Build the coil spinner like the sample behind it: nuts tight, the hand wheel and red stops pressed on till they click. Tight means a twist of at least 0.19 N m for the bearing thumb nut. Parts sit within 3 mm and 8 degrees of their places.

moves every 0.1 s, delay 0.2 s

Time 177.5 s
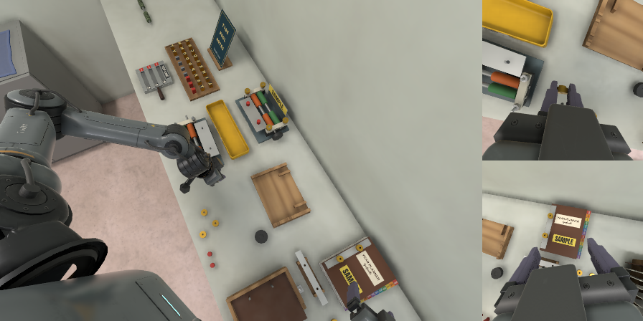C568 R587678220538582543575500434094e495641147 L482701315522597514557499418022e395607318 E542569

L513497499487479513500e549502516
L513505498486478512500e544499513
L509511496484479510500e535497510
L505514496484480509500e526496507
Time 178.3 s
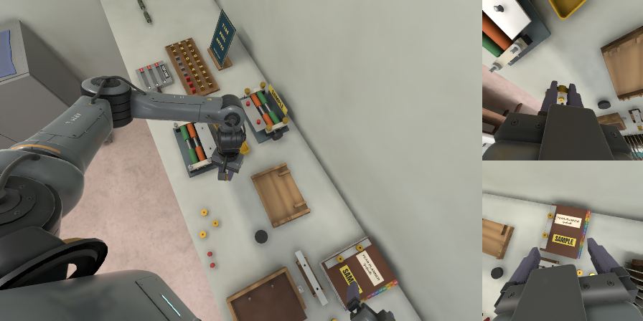C568 R587678220538582543575500434094e495641147 L487703313490596472595500468022e428609328 E542569

L501518496480492503500e536505496
L500517496483497503500e543508491
L499516496485500503500e552510484
L500516498490500501500e550512482
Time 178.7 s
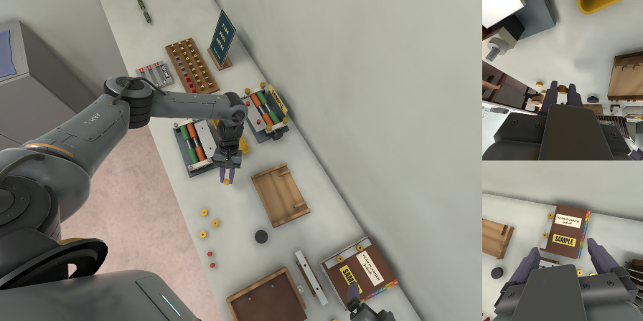C568 R587678220538582543575500434094e495641147 L487712311492582443599500487022e440610327 E542569

L501517500495500500500e541511479
L500513501e525507485
hold
hold
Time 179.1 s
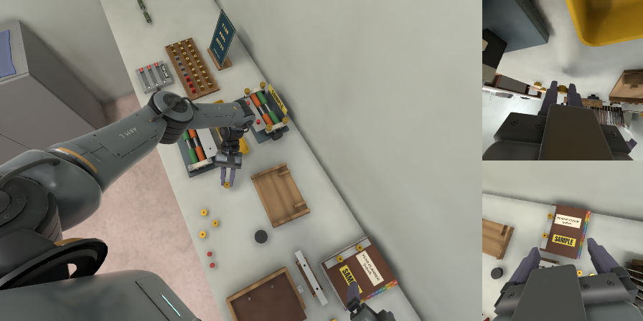C568 R587678220538582543575500434094e495641147 L487719310491571430599500487022e461615319 E542569

hold
hold
L500502500
L499504500
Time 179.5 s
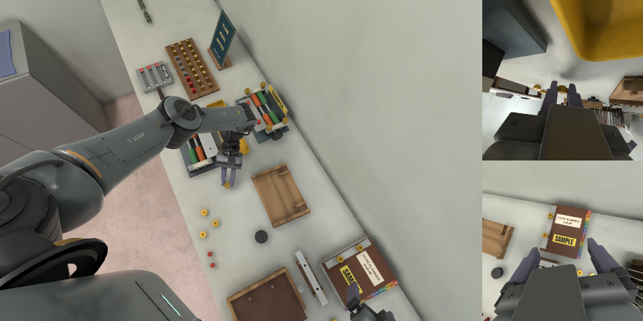C568 R587678220538582543575500434094e495641147 L488720310491571430599500487022e463616318 E542569

L500505500e503501498
L500505500e503500498
L500504500e504501498
L500504500e503501498
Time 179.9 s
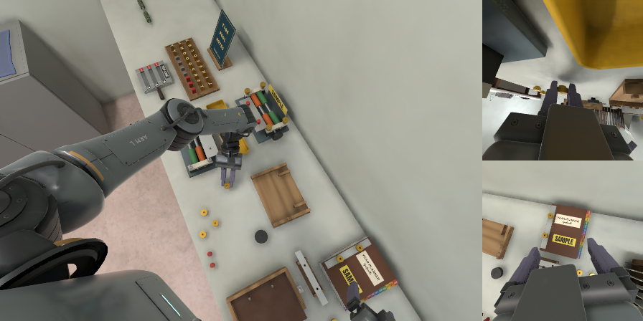C568 R587678220538582543575500434094e495641147 L487722310491571430599500487022e464616317 E542569

Le501500499
hold
hold
hold
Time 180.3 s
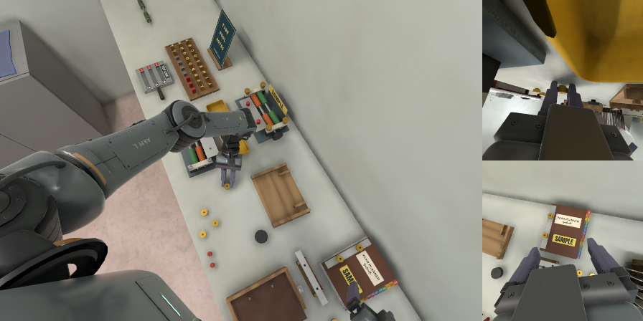C568 R587678220538582543575500434094e495641147 L487723310491571430599500487022e466617316 E542569

L500500500500500500515
hold
hold
hold
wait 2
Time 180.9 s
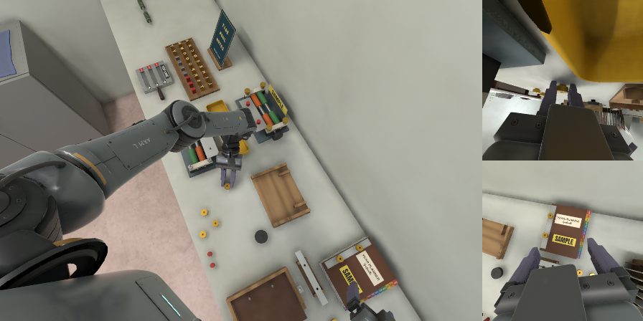C568 R587678220538582543575500434094e495641147 L487723310491571430599500487032e466617316 E542569

hold
hold
L500497503
L501494506
L501494507e501495504
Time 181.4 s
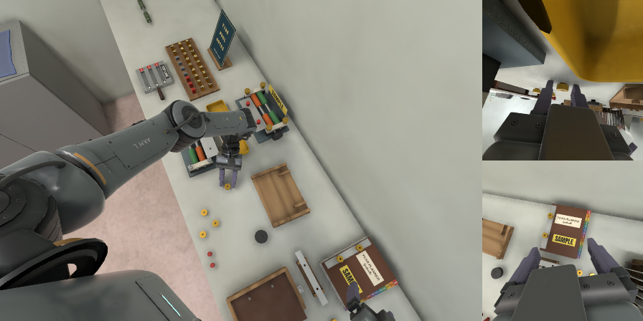C568 R587678220538582543575500434094e495641147 L487723310491571430599500487037e466617316 E542569

L501495505e499495505
L500497503e499497503
Le500499501
hold
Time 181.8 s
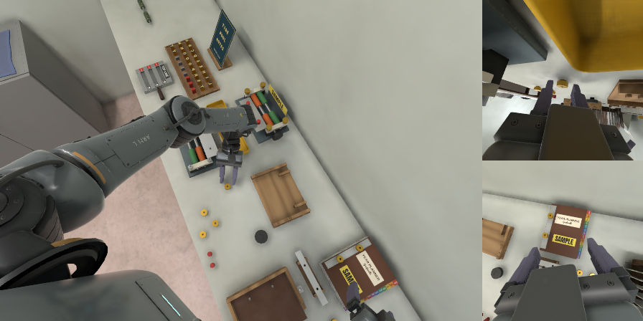C568 R587678220538582543575500434094e495641147 L488721313491571430599500487037e466615318 E542569

L500500499
hold
hold
L500492500500500501500e492492510
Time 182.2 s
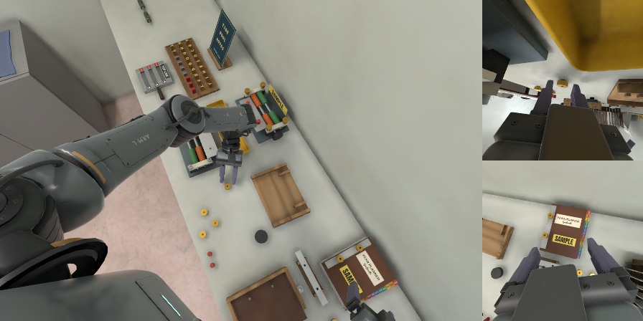C568 R587678220538582543575500434094e495641147 L488721313491571430599500487037e466614318 E542569

L499484500e482482520
L498476502504506499500
L498471503510515497500
L499473504514522495500
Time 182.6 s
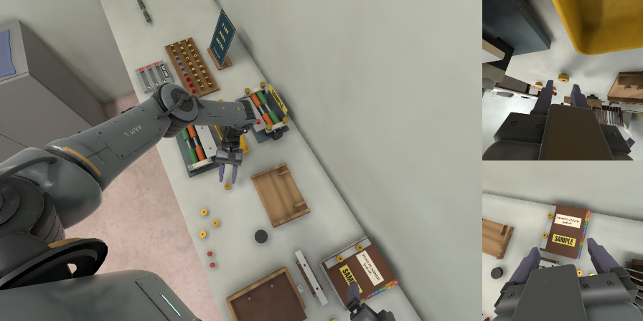C568 R587678220538582543575500434094e495641147 L487716313489571431599501486037e462611322 E542569

L498477504517527493500
L498480502518530491500
L499481499517530490500
L500486493515530488500
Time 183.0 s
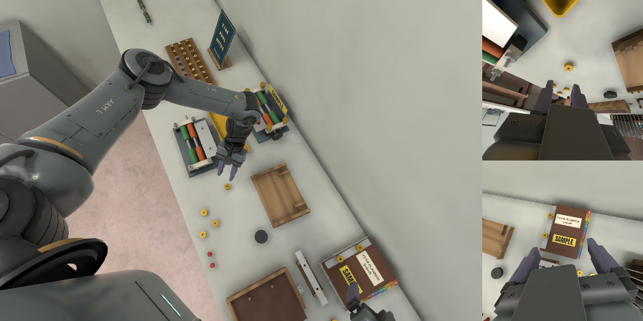C568 R587678220538582543575500434094e495641147 L487705315476587456588500452037e450597332 E542569

L501493488514530485500
L501505488512530484500
L503515490510529483500
L503521494507523486500
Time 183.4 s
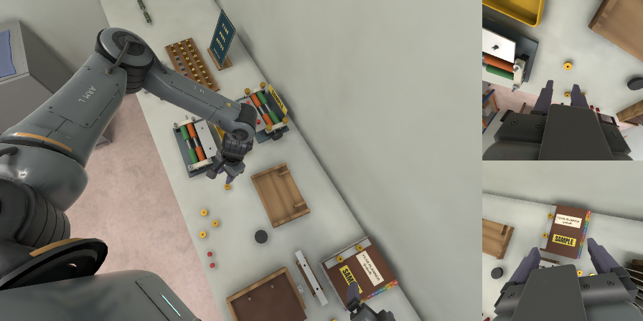C568 R587678220538582543575500434094e495641147 L487700311483598488557500418037e443589336 E542569

L502522497504515490500
L502519499502508494500
L501513501
L500507500
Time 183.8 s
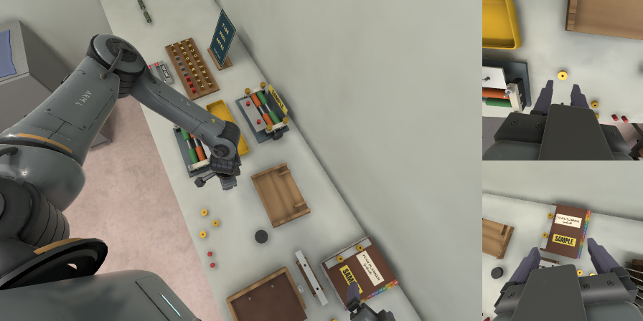C568 R587678220538582543575500434094e495641147 L488709309499600500529500404037e437592336 E542569

L500502500
hold
hold
hold
L500503500500505500500e505499500
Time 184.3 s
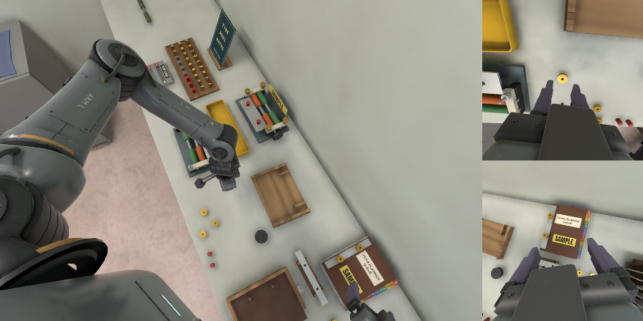C568 R587678220538582543575500434094e495641147 L488712309500600501529500404037e437594335 E542569

L499507500500511500500e507499500
L499510500499519500500
L499512500499525501500
L499512500500522501500
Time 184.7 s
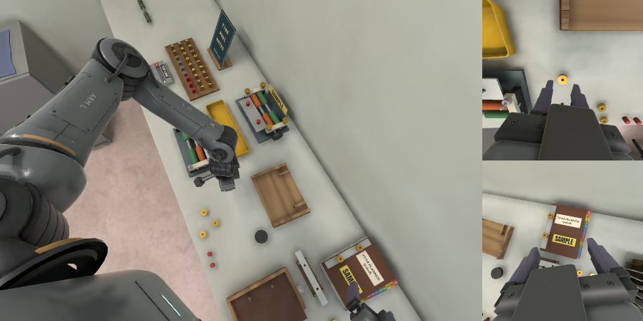C568 R587678220538582543575500434094e495641147 L488714309500600500517500401037e438594335 E542569

L500512500500515500500
L499516500500508500500e498513495
L499518500e497516494
L499516499
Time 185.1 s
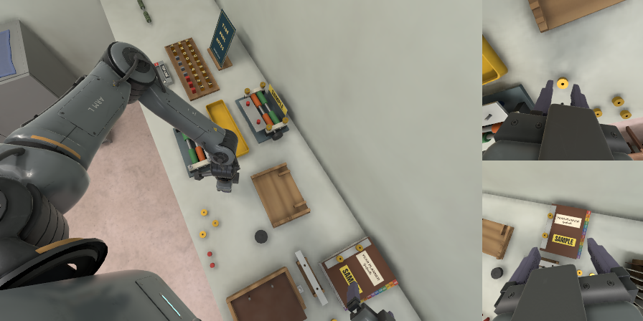C568 R587678220538582543575500434094e495641147 L487719309499600500488500401037e442595334 E542569

L501511500
hold
L499501500
hold
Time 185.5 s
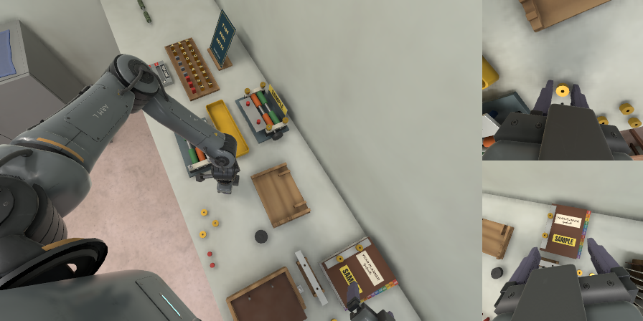C568 R587678220538582543575500434094e495641147 L487725309499600500487500401037e442601332 E542569

hold
L501500500500500500463
hold
L500500500
hold
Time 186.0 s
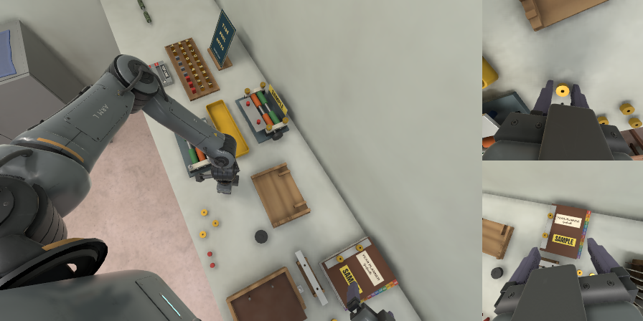C568 R587678220538582543575500434094e495641147 L487725309499600500487500401037e442601332 E542569

hold
hold
hold
hold
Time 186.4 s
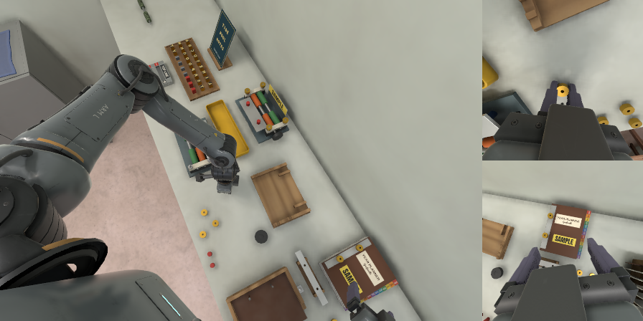C568 R587678220538582543575500434094e495641147 L487725309499600500487500401022e442601332 E542569

L500492500
L500482500
L500468502500499500500
L498456504500497500500e485474510
L493453513500489500500e478470510
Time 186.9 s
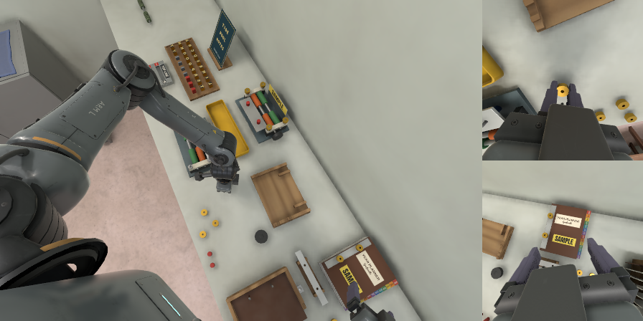C568 R587678220538582543575500434094e495641147 L487720309499600500488500401022e440599333 E542569

L487459524500478500500
L480473537499465500500
L475487547499455500500
L473496552500451500500e468493496
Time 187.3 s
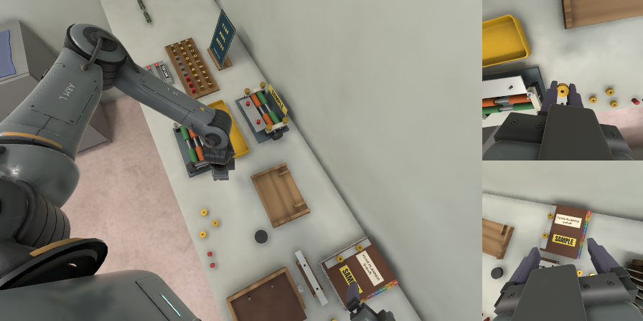C568 R587678220538582543575500434094e495641147 L483701317500600500512500401022e430587337 E542569

L472499554500449500500e474493496
L472500555500449500500
L472500554501449500500
L472500553501449500500
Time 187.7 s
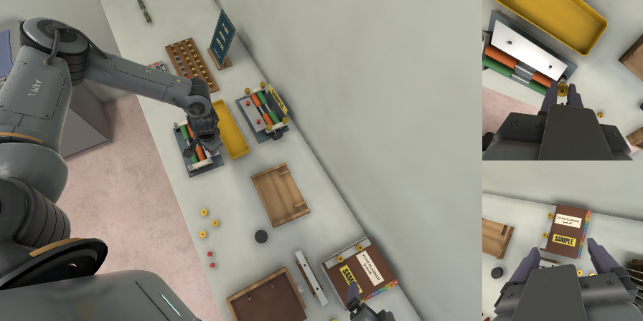C568 R587678220538582543575500434094e495641147 L471699340500600499577499437022e415583336 E542569

L473500552500451500500
L473500550500459500500e500501500
L476501546501469500500
L482504537501481500500
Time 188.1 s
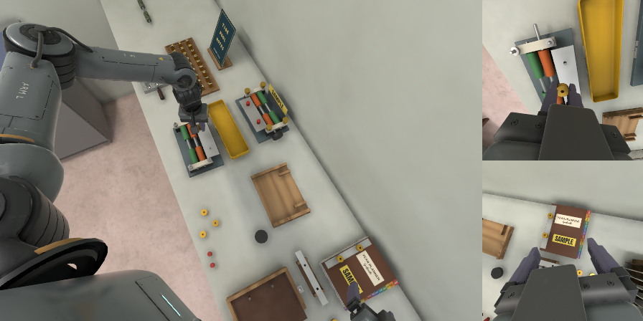C568 R587678220538582543575500434094e495641147 L459699363500600499600500507022e409584334 E542569

L486508526500491500500
L492509515500497500500
L497509506
L500506502
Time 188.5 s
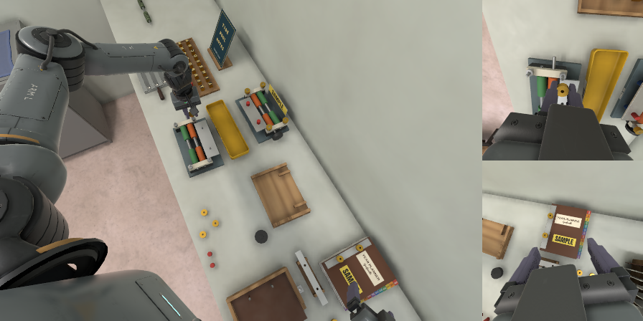C568 R587678220538582543575500434094e495641147 L451701378501600500595499532022e412586334 E542569

hold
L500500500
hold
hold
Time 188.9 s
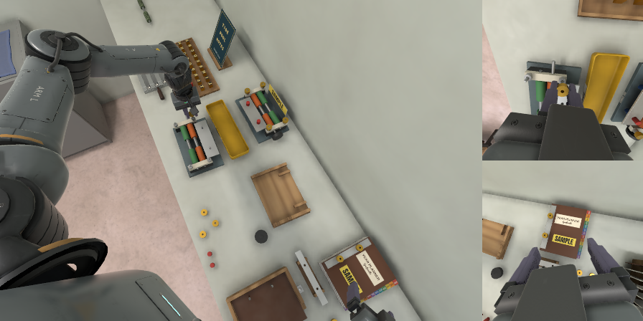C568 R587678220538582543575500434094e495641147 L451704379501600500595499532022e414588334 E542569

hold
L500503500
L500507500500499501500
L501509499
L501510500
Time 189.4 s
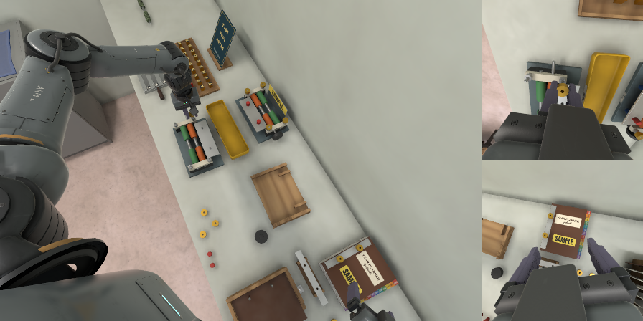C568 R587678220538582543575500434094e495641147 L451704379501600500595499532022e414588334 E542569

L500509500
L500506500
L500503500
hold
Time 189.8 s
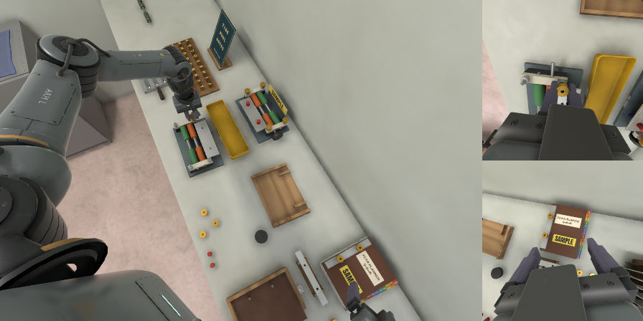C568 R587678220538582543575500434094e495641147 L451708379500600500595501533022e416591334 E542569

hold
L500502500500512500500
L500502500500525500500
L500502500500538500500e505493503
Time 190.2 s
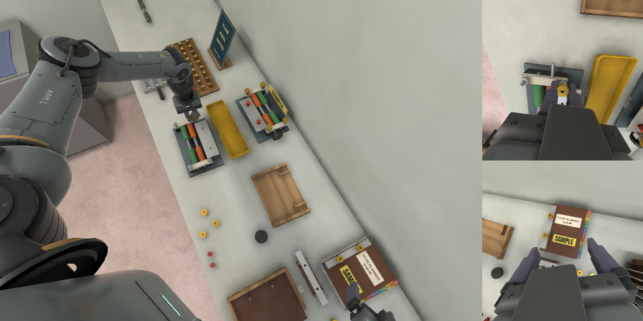C568 R587678220538582543575500434094e495641147 L451709379500600500595500530022e417591334 E542569

L500502500500549500500
L500502500500554500500
L501502500500554500500
L501502500500554500500
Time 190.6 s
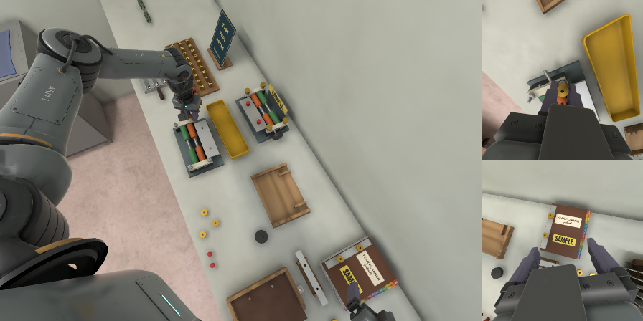C568 R587678220538582543575500434094e495641147 L451708379500600500595500469022e418588335 E542569

L501502500500554500500
L501502500500554500500e503497500
L501502500500554500500
L501502500500554500500e502500500
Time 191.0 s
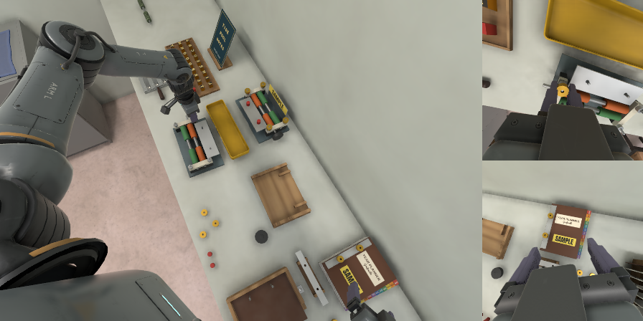C568 R587678220538582543575500434094e496641147 L451708379500600500543500410022e420585336 E542569

L501502500500554500500e500501499
L501502500500554500500e500502499
L501502500500554500500
L501502500500554500500e501501500
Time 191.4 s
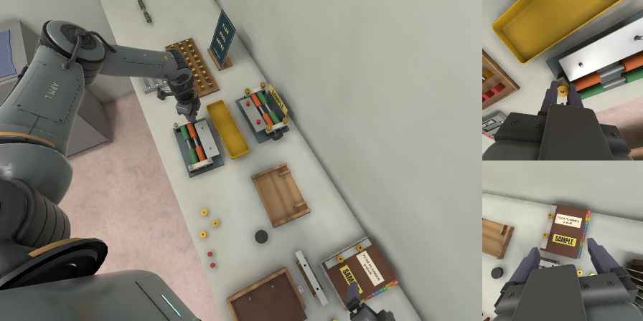C568 R587678220538582543575500434094e495641147 L451709379500600500464500407022e420585336 E542569

L501502500500554500500
L501502500500554500500e502501500
L501501500500555500500e500502499
L500501500500554500500e500503500
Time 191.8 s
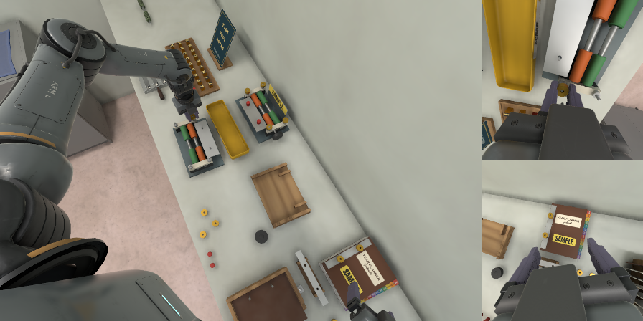C568 R587678220538582543575500434094e495641147 L451709379500600500408500462022e421585336 E542569

L500501500500554500500e500502500
L500501500500554500500e500501500
L500501500500554500500e501501500
L500501500500554500500e500502500
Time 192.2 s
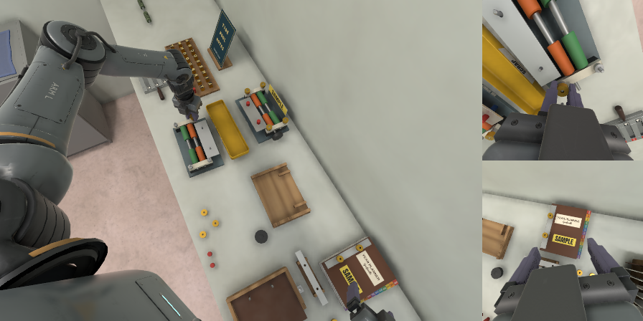C568 R587678220538582543575500434094e495641147 L451709379500600500409500542022e420585336 E542569

L500501500500553500500
L500501500500553500500e501500500
L500501500500554500500e500502499
L500501500500554500500
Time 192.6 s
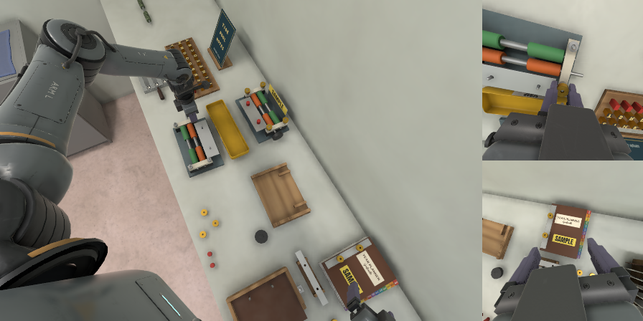C568 R587678220538582543575500434094e495641147 L451709379500600500468500595022e420585336 E542569

L500501500500550500500
L500501500500530500500
L500501500500510500500e500501500
hold
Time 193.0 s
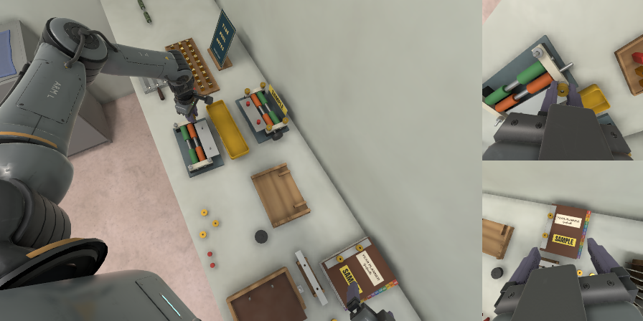C568 R587678220538582543575500434094e495641147 L451709379500600500541500591022e422584337 E542569

hold
L500501500500499500510
L500501500500497500500
L500501500500492500500
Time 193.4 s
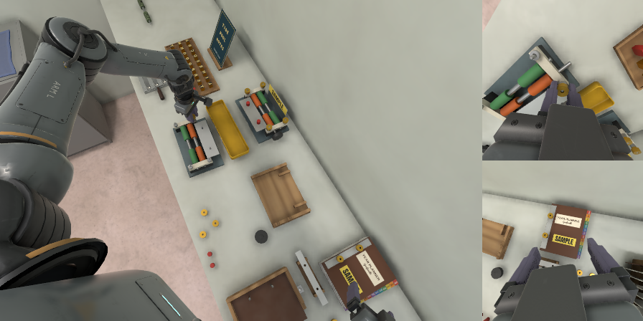C568 R587678220538582543575500434094e495641147 L451709379500600500544500590022e421584337 E542569

L500501500500485500500
L500501500500469500500
L500500500500454500500
L500500500500447500500
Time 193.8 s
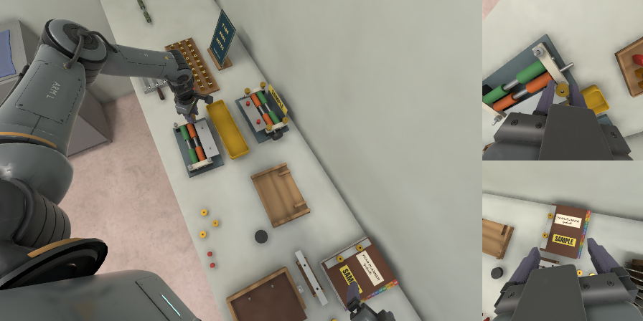C568 R587678220538582543575500434094e495641147 L451709379500600500527500596032e421585336 E542569

L499500500500446500500
L499500500500446500500
L500500500500446500500
L501500500500446500500
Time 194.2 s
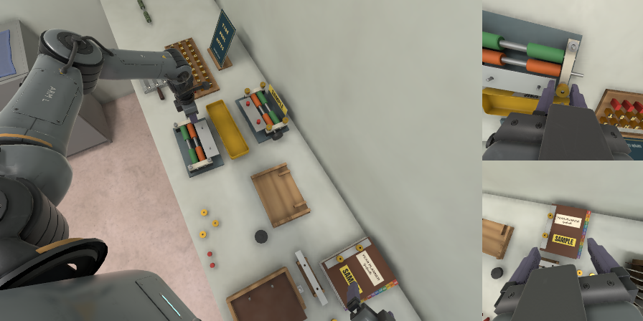C568 R587678220538582543575500434094e495641147 L451709379500600500450500587032e418588335 E542569

L500500500500446500500
L499500500500446500500
L500500500500446500500
L500500500500446500500
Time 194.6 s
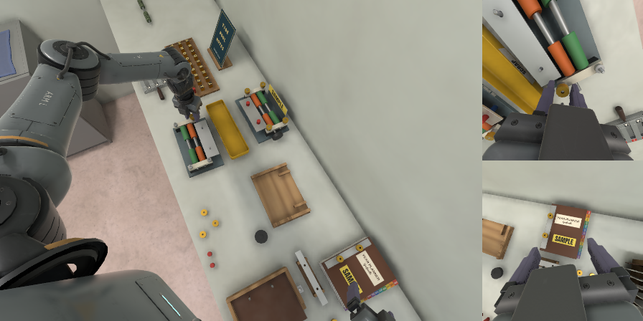C568 R587678220538582543575500434094e495641147 L451709379500600500402500522032e416592333 E542569

L500500500500446500500
L500500500500446500500e500506499
L500500500500446500500
L501500500500446500500
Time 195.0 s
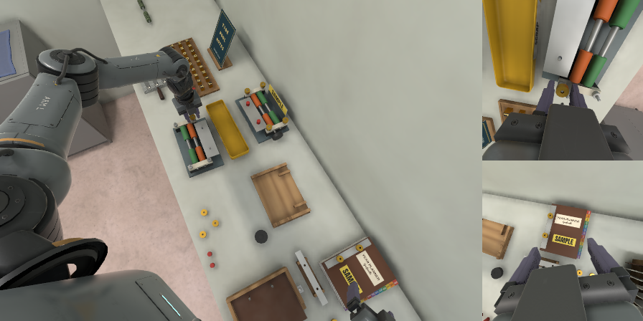C568 R587678220538582543575500434094e495641147 L451709379500600500418500443032e414596332 E542569

L500501500500446500500
L500501500500446500500
L500500500500446500500
L500500500500446500500
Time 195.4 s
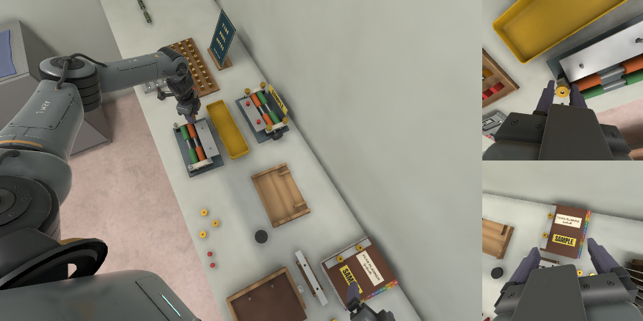C568 R587678220538582543575500434094e495641147 L451709379500600500486500401032e413599330 E542569

L500500500500446500500
L500500499500446499500e498505498
L500500500500446499500
L500500500500446500500
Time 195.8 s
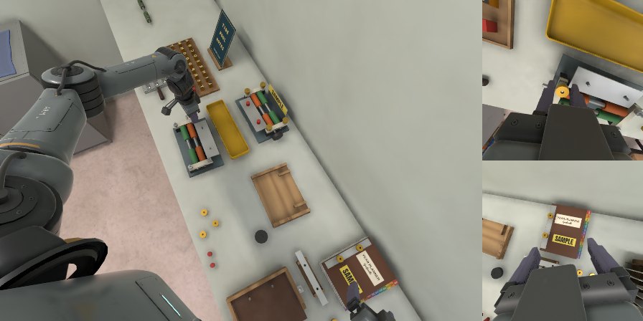C568 R587678220538582543575500434094e495641147 L451709379500600500563500423032e413602328 E542569

L501500500500446500500
L500500500500446500500
L499500500500450500500
L500500500500469500500
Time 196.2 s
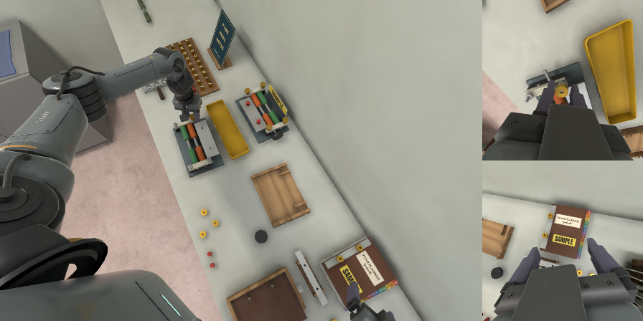C568 R587678220538582543575500434094e495641147 L451709379500600500600500495032e412605327 E542569

L501500500500489500500
L500500500
hold
hold
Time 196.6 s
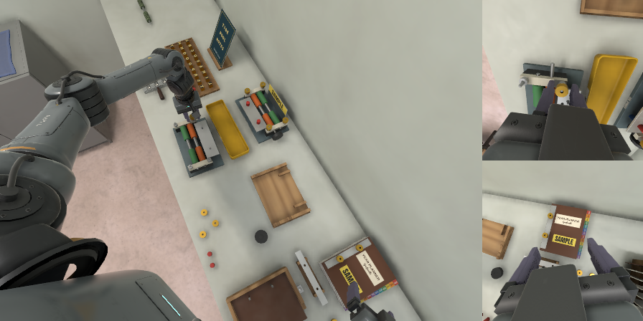C568 R587678220538582543575500434094e495641147 L451709379500600500594500533032e412607326 E542569

hold
L500500500500501500468
L500500500500503500500
L500500500500507500500
L500500500500514500500
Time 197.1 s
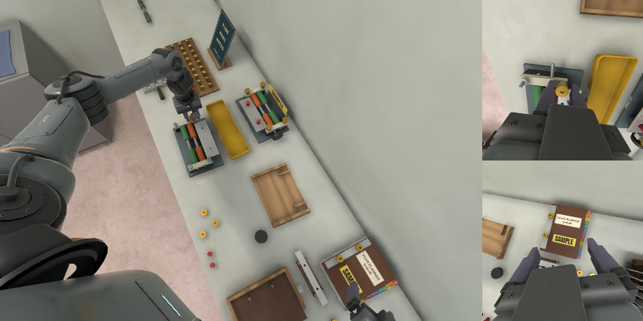C568 R587678220538582543575500434094e495641147 L451709379500600500595500531032e412607326 E542569

L500500500500531500500
L500500500500546500500e500491505
L500500500500553500500
L501500500500554500500
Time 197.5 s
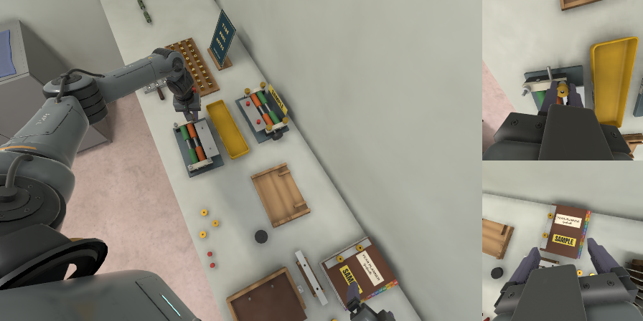C568 R587678220538582543575500434094e495641147 L451709379500600500600500496022e412606326 E542569

L501500500500554500500
L501500500500554500500
L501500500500554500500
L501500500500555500500
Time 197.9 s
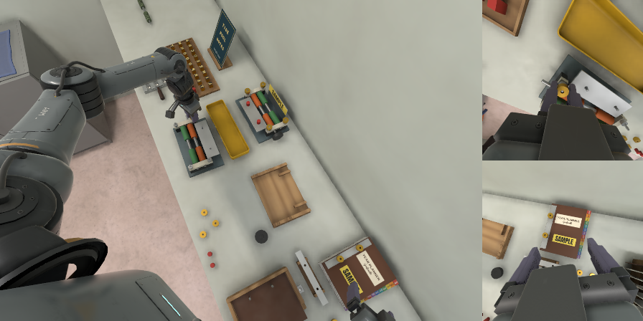C568 R587678220538582543575500434094e495641147 L451709379500600500566500424022e412603328 E542569

L501500500500554500500
L501500500500554500500e503490505
L501500500500554500500
L501500500500554500500
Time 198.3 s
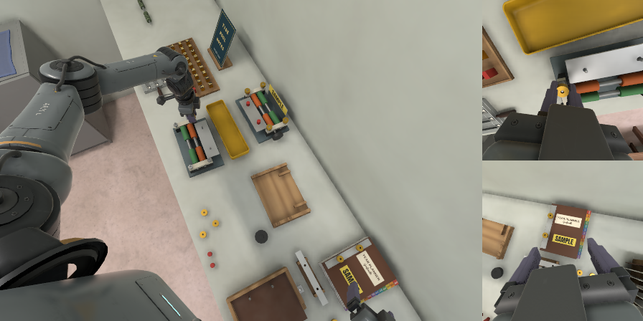C568 R587678220538582543575500434094e495641147 L451709379500600500489500401022e413600330 E542569

L501500500500554500500
L501500500500554500500
L501500500500554500500
L501500500500554500500
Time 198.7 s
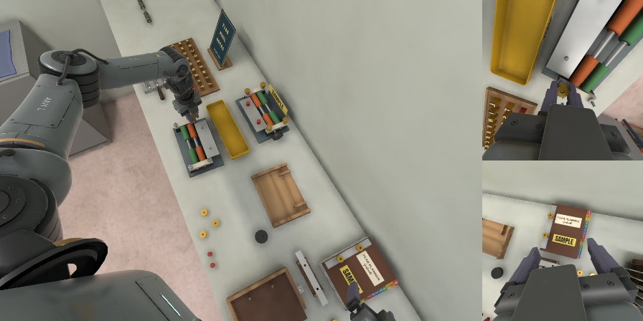C568 R587678220538582543575500434094e495641147 L451709379500600500419500441022e414596331 E542569

L501499500500554500500
L500499500501555500500
L500499500500554500500e504489504
L500499500500554500500
